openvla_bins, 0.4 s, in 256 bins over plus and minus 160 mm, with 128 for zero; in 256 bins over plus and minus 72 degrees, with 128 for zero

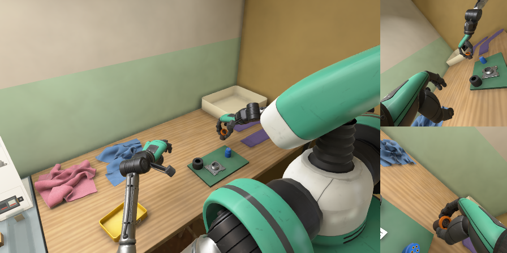R 160 35 1087, -9 74 67, -64 -55 53, 21, tips 15 28 124, 24 63 125, 5 64 124, -10 43 56, -22 42 51. L -97 122 863, 12 48 87, -26 86 -44, 54, tips 15 -12 124, 24 -81 126, 6 -81 125, -10 -40 66, -22 -39 59. Base. Camera 1530, -2 -83 -55

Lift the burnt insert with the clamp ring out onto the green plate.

94 162 105 116 131 118 16 127 128 128 128 128 128 128 128 128 128 128 128 128 128 128 92 130 111 137 122 118 142 128 128 128 128 128 128 128 128 128 128 128 128 128 128 128 128 128 128
